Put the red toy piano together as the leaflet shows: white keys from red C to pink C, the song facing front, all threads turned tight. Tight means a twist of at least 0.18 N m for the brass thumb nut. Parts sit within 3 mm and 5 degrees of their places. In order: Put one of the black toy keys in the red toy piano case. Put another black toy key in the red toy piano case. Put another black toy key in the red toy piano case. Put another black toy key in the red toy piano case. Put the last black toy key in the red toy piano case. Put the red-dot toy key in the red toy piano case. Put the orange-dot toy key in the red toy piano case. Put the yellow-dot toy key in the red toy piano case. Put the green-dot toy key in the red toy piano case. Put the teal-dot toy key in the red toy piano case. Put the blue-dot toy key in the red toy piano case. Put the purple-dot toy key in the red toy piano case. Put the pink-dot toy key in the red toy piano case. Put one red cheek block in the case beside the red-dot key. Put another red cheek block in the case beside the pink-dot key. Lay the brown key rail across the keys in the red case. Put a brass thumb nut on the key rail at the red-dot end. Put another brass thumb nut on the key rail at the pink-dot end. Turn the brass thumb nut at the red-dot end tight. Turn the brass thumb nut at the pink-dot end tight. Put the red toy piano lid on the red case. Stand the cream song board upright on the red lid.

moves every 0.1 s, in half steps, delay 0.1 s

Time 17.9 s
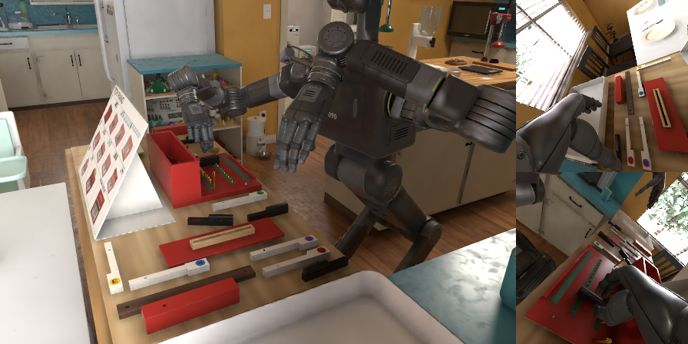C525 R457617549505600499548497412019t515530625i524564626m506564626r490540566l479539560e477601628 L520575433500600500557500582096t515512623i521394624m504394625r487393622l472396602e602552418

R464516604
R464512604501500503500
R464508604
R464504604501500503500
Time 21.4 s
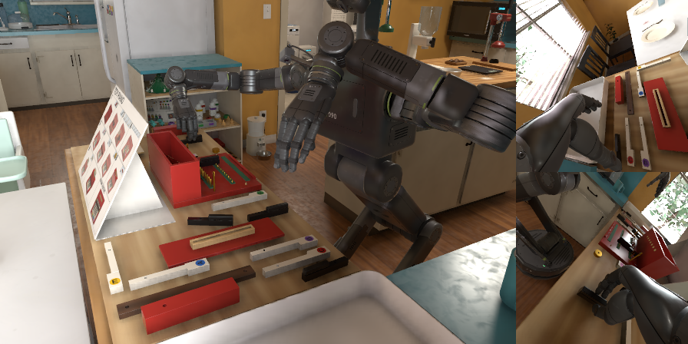C525 R436629606500600500546500411013t516533625i522561626m505561626r490540566l479539560e492588652 L520575433500600500557500582096t515512623i521394624m504394625r487393622l472396602e602552418

Rt500505499i499495499m499497499
Rt500508497i500494498m500496498
Rt500511496m500495497
Rt500513495m500494497
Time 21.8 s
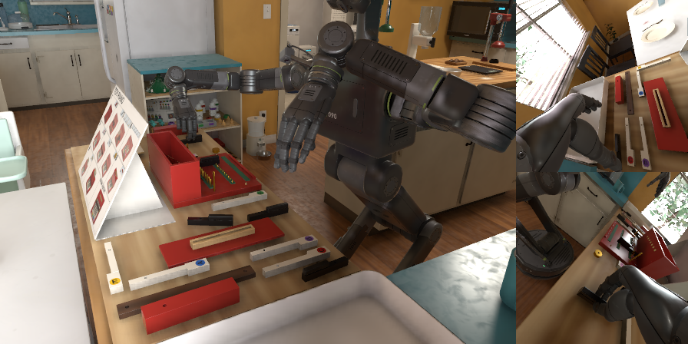C525 R436629606500600500546500411008t515535625i521558626m504558626r490540566l479539560e492588652 L520575433500600500557500582096t515512623i521394624m504394625r487393622l472396602e602552418

Rt501516494m500493497
Rt501517493m501493497
Rt500519493m502492497
hold
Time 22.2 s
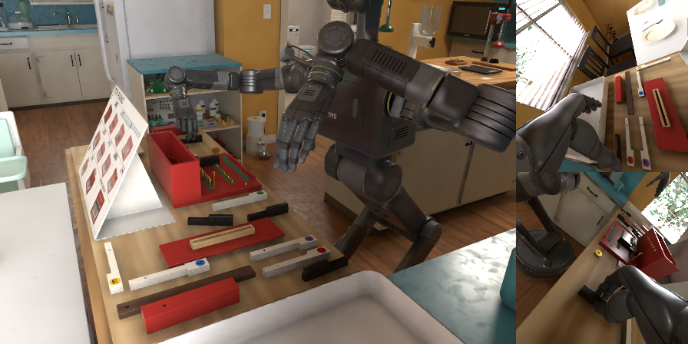C525 R436629606500600500546500411007t516537624i522559626m504558625r490540566l479539560e492588652 L520575433500600500557500582096t515512623i521394624m504394625r487393622l472396602e602552418

hold
R507478492
R517458482
R533442460
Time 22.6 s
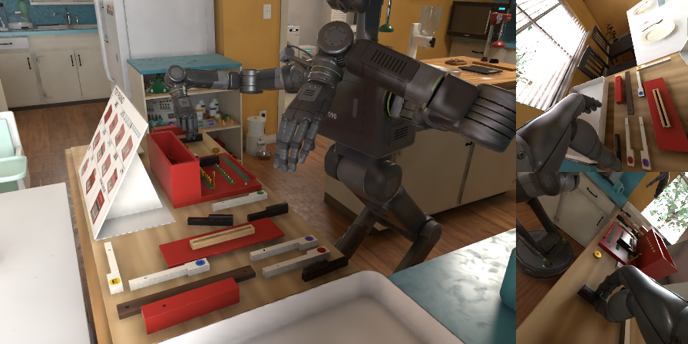C525 R437627606500600500546500411007t516538624i522560627m505559626r490540566l479539560e492588653 L520575433500600500557500582096t515512623i521394624m504394625r487393622l472396602e602552418

R549438438501500498500
R556442424
R556448416501500498500e493474502
R553454408501500498500
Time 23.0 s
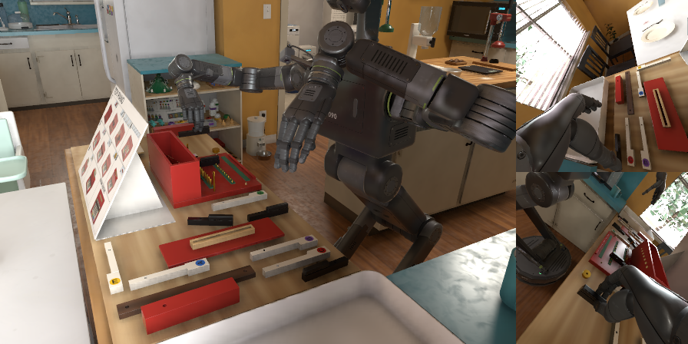C525 R446616593500600501546500411007t516538624i522560627m505559626r490540566l479539560e493587653 L521575433500600500557500582096t515512623i521394624m504394625r487393622l472396602e602552418

R549460407e482406502
R539470424499500497500e487352500
R528480442e492348491
R519486451499502497500e490392480
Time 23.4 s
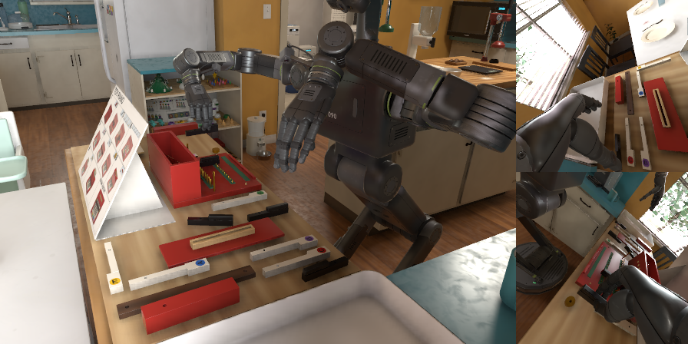C525 R455609577502600502547501412006t516538624i522560627m505559626r490540566l479539560e490568654 L520575433500600500557500582096t515512623i521394624m504394625r487393622l472396602e602552418

R517486451
R517484438
R524482417501500498500
R527486397
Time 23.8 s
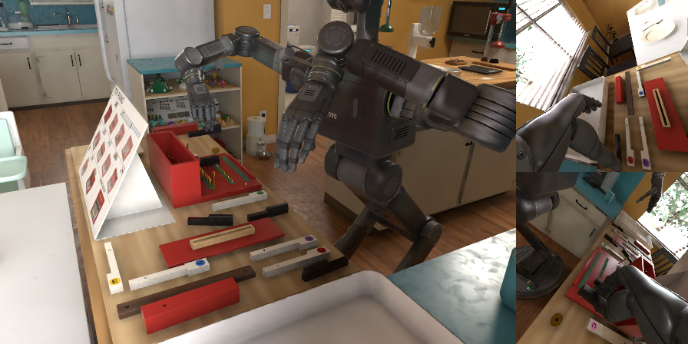C525 R459606566503600502546500411006t516538624i522560627m505559626r490540566l479539560e487549648 L520575433500600500557500582096t515512623i521394624m504394625r487393622l472396602e602552418

R522492387501500498500
R514510393e451472415
R506532403e449496419
R500546432
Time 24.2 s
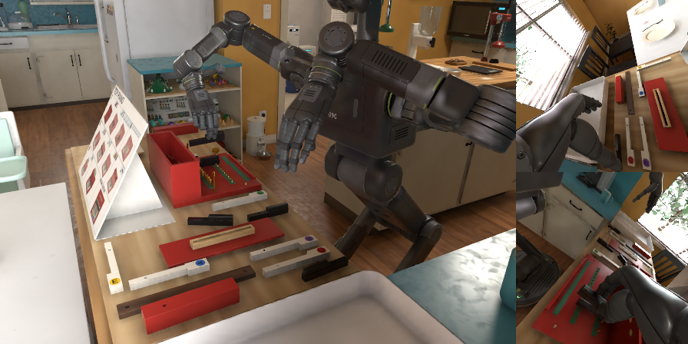C525 R463607544505600503547501412006t516538624i522560627m505559626r490540566l479539560e478536631 L521575433500600500557500582096t515512623i521394624m504394625r487393622l472396602e602552418

R498544463
R498532489
R498514499
hold
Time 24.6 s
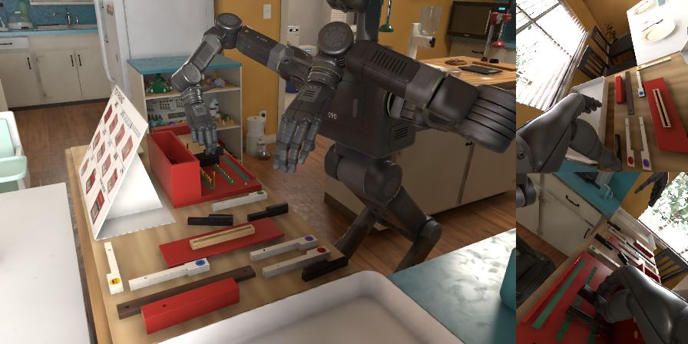C525 R463615537505600503546500411006t516538624i522560627m505559626r490540566l479539560e472538622 L520575433500600500557500582096t515512623i521394624m504394625r487393622l472396602e602552418

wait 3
R502498501
hold
R503498503
hold
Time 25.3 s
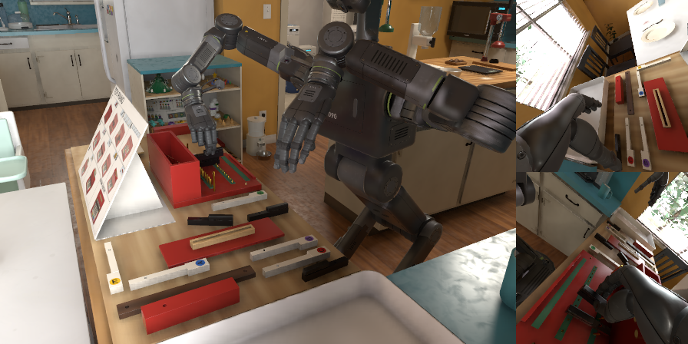C525 R462615537504600502546500411006t516538624i522560627m505559626r490540566l479539560e472538622 L520575433500600500557500582096t515512623i521394624m504394625r487393622l472396602e602552418

hold
hold
R499500502494498498500
R497502501491494495500
R497504503489492494500
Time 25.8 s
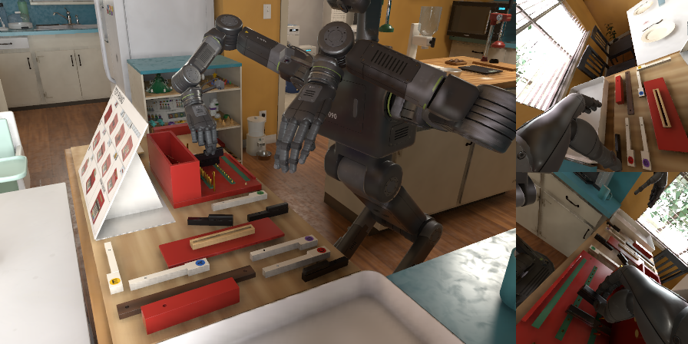C525 R462615537505600500547498412006t516538624i522560627m505559626r490540566l479539560e472539623 L520575433500600500557500582096t515512623i521394624m504394625r487393622l472396602e602552418

R497504501489492496500
R499502502489494496500
R499502502491496497500
R502502501
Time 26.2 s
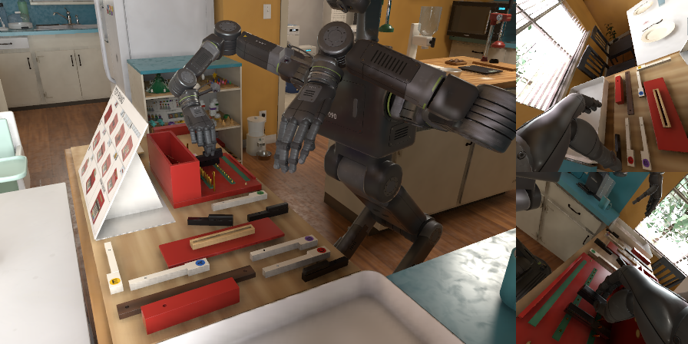C525 R462616537509599493551490415006t516538624i522560627m505559626r490540566l479539560e471544625 L520575433500600500557500582096t515512623i521394624m504394625r487393622l472396602e602552418

R502504501
R503506499
R502508501
R502508501
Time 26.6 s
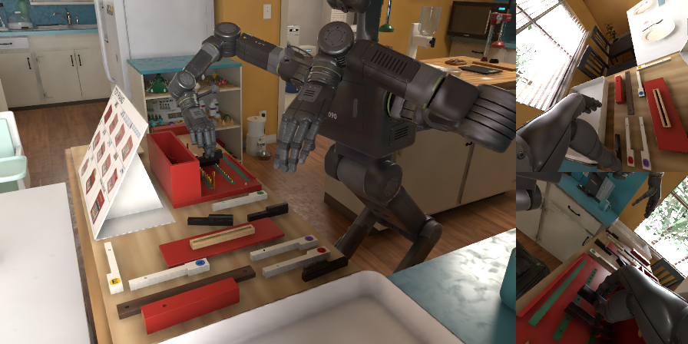C525 R462618537509599492552488415006t516538624i522560627m505559626r490540566l479539560e471545626 L520575433500600500557500582096t515512623i521394624m504394625r487393622l472396602e602552418

R502508501
R502510501
R502512501
R502514501
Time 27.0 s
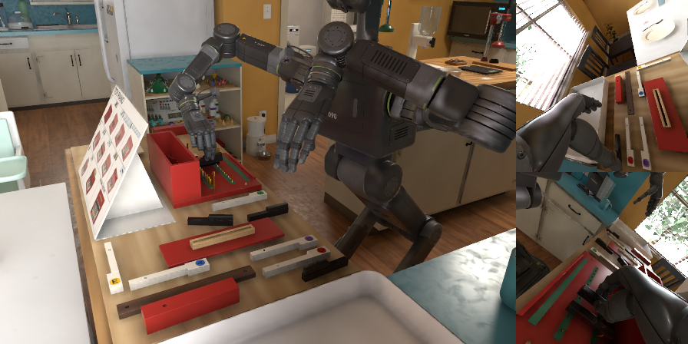C525 R462620537509599492552488415006t516538624i522560627m505559626r490540566l479539560e471546625 L520575433500600500557500582096t515512623i521394624m504394625r487393622l472396602e602552418

R502512501
R502510501
R502508501
R502506501
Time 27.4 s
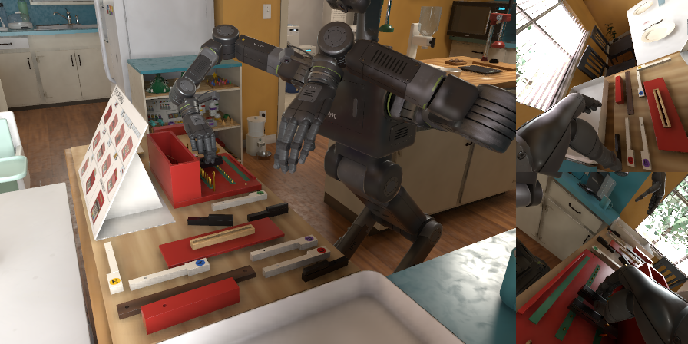C525 R462623537509599492552488415006t516538624i522560627m505559626r490540566l479539560e470547625 L520575433500600500557500582096t515512623i521394624m504394625r487393622l472396602e602552418

R502502501
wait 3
Lr500502500
Li501500500m501500500r500520501l501508504
Li502500500r501551487l503537506
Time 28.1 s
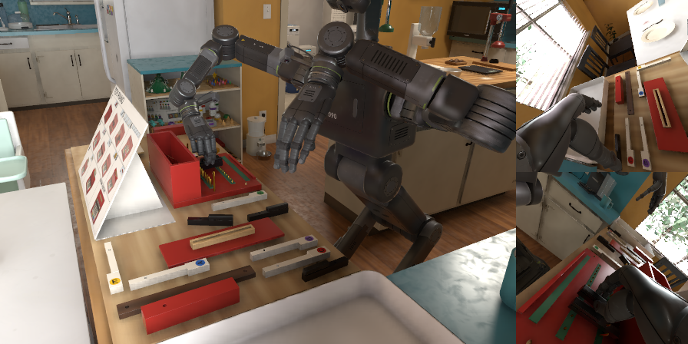C525 R462623537509599492552488415006t516538624i522560627m505559626r490540566l479539560e470548624 L520575433500600500557500582096t515512623i521394624m504394625r487394622l472396602e602552418

Li502500500m502500500r502562457l507561486
Lr502541448l506552460
Ll504525456
Ll501504474
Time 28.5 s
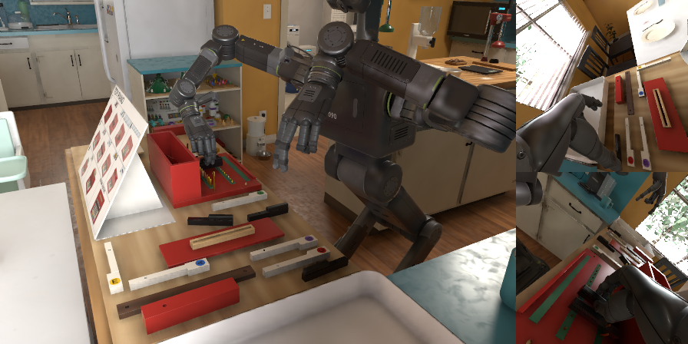C525 R462623537509599492552488415006t516538624i522560627m505559626r490540566l479539560e470547624 L520575433500600500557500582096t515512623i523395624m506394625r489460583l478458589e602552418

hold
Lr500500498
L501500503r500500498l500500498
L500502506504500501500r500500498
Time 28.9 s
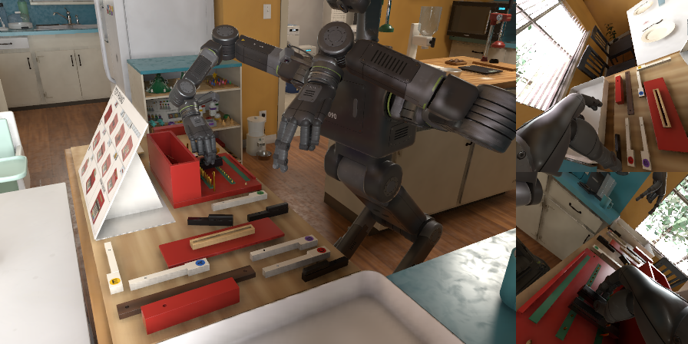C525 R462623537509599492552488415006t516538624i522560627m505559626r490540566l479539560e470547624 L520575433500600500557500582096t515512623i523394624m506394625r490460568l479462563e602552418

L496506511508502503500r500500498l500500498
L490510516513502505500
L488516523517502506500l500500499e503504499
L484520528521502507500e504496501
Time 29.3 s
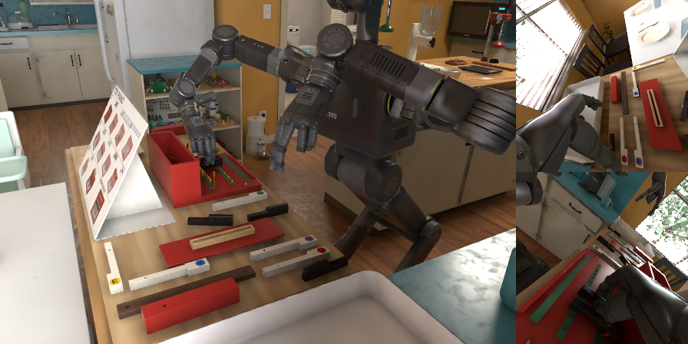C525 R462623537509599492552488415006t516538624i522560627m505559626r490540566l479539560e470547624 L519577436498600507558496581096t515512623i523394624m506394625r490460566l479461561e602553418

L483522537527502507500e509498499
L481524542533500509500e502502501
L479524550538498511500e502502501
L477524554545496511500e506502500
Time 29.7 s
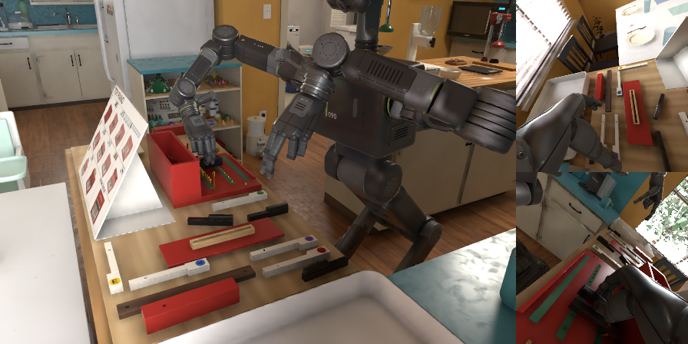C525 R462623537509599492552488415006t516538624i522560627m505559626r490540566l479539560e470547625 L514582444492596526559483579096t515512623i523394624m506394625r490460566l478461560e602552418

L476518557549492511500e506498500
L475514559556488511500e509502499
L474508563561484513500e511500499
L473502560566480512500e511502499
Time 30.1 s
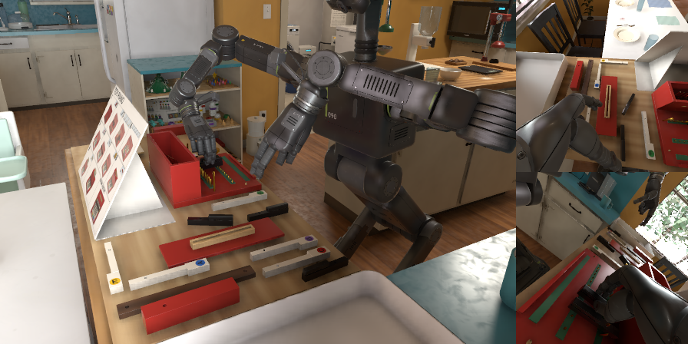C525 R462623537509599492552488415006t516538624i522560627m505559626r490540566l479539560e470548625 L508585457483580557556460572096t515512623i523394624m506394625r490460566l478461560e603552418

L470494555571474509500e509506499
L467486548578468508500e509508499
R502498501 L463476534580462506500e511504499
L458468517585456506500e513500500
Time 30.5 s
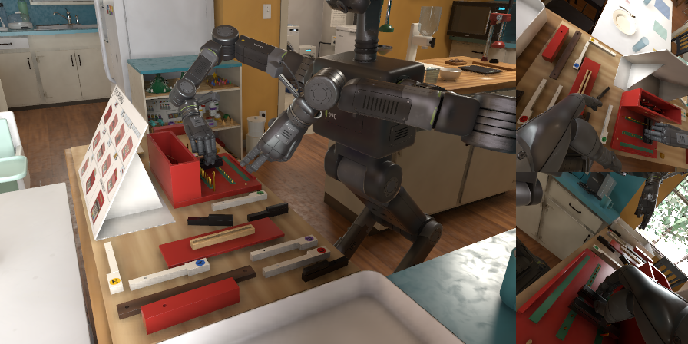C525 R462623537509599492552488415006t516538624i522560627m505559626r490540566l479539560e470548624 L501583469465542584547431554096t515512623i523394624m506394625r490460566l478461560e605553418

L454462499590450503500e511502499
L450456479596444499500e506502500
L447452458603438495500e499496502
L442450440611432490500e497492501
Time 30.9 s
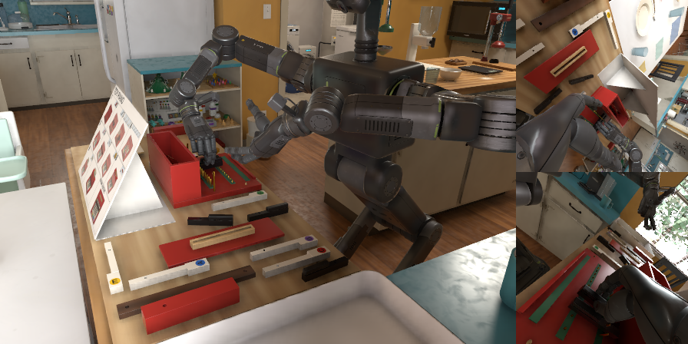C525 R462624537509599492552488415006t516538624i522560627m505559626r490540566l479539560e470548625 L489573467434488574534407516096t515512623i523394624m506394625r490460566l478461560e606553418

L444452424618428488500e490486503
L450460413621430486500
L457470405622432485500
L465480405621434486500
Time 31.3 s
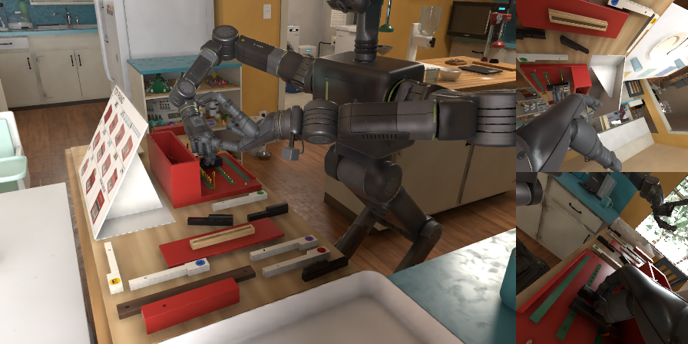C525 R462624537509599492552488415006t516538624i522560627m505559626r490540566l479539560e470548625 L477563449409459509533417455096t515512623i523394624m506394625r490460566l478461560e605551419

L476488409620434488500
L486502417619436492500
L498506421616434495500e478474509
L508510429610430500500e478474509
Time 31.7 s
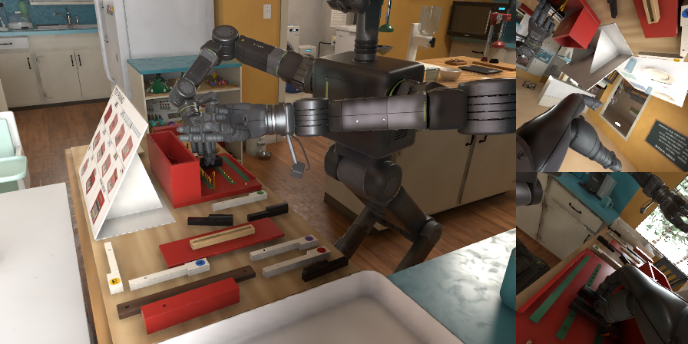C525 R462624537509599492552488415006t516538624i522560627m505559626r490540566l479539560e470548624 L472563428419488442558468425096t515512623i523394624m506394625r490460566l478461560e600547420

L520502437600428505500e480474510
L533500448587428506500e482480509
L541494461572430506500e483486507
L548496476562434504500
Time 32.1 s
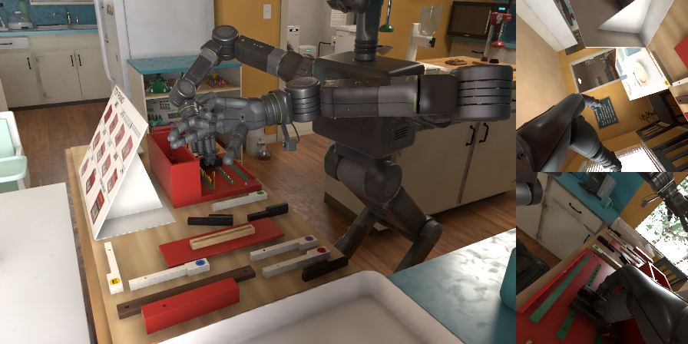C525 R462624537509599492552488415006t516538624i522560627m505559626r490540566l479539560e470548625 L478566414455536418589513457096t515512623i523394624m506394625r490460566l478461560e596542422

L554498489554438502500
L559500501549442498500
L562502511546446495500e487490506
L564504518542448493500e488494504
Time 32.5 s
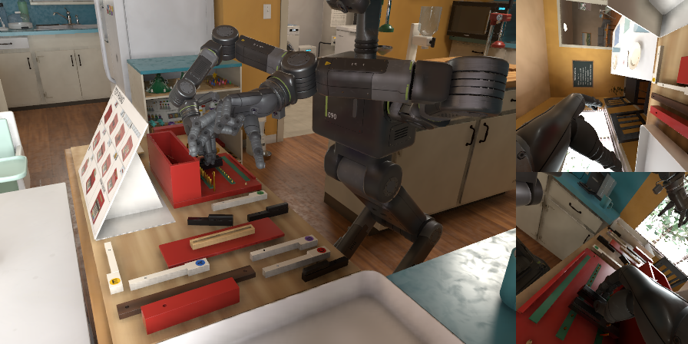C525 R462624537509599492552488415006t516538624i522560627m505559626r490540566l479539560e470548625 L490568413490566426598521505096t515512623i523394624m506394625r490460566l478461560e594539423

L567506521541450491500e490492505
L573502521544446494500e497492503
L576500511546442501500e510492501
L569498496543442510500e524496498
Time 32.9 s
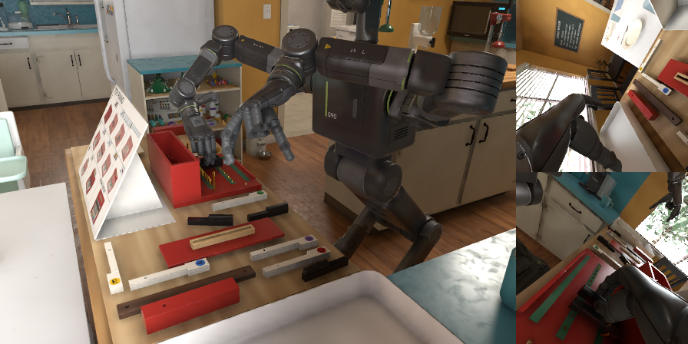C525 R462624537509599492552488415006t516538624i522560627m505559626r490540566l479539560e470548625 L505570418516586451589510545096t515512623i523394624m506394625r490460566l478461560e592538424

L553498480538446519500e531500496
L541496472532452524500e535502495
L533496467528458524500e535504495
L526496467524462523500e533504496
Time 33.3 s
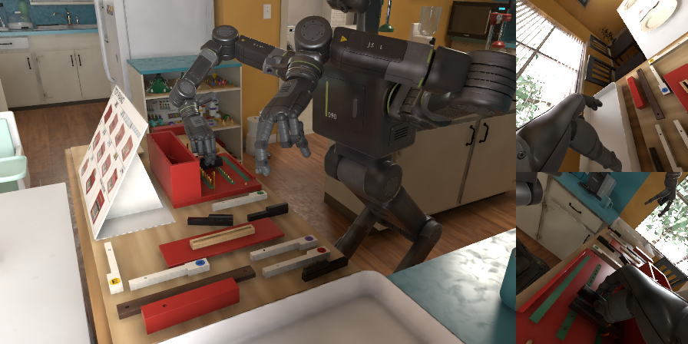C525 R462624537509599492552488415006t516538624i522560627m505559626r490540566l479539560e470548625 L515570415516597481566504575096t515512623i523394624m506394625r490460566l478461560e598538423

L520498471519468519500e528504497
L517498476515474518500e524504498
L513498481512480515500e520504498
L512498485509484511500e513504498
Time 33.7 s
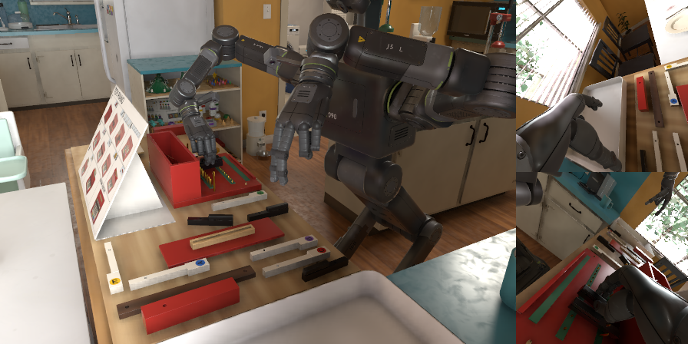C525 R462624537509599492552488415006t516538624i522560627m505559626r490540566l479539560e470548625 L518571410504600496548501588096t515512623i523394624m506394625r490460566l478461560e604538422

L508496490506490508500e509502499
L506496496
hold
hold
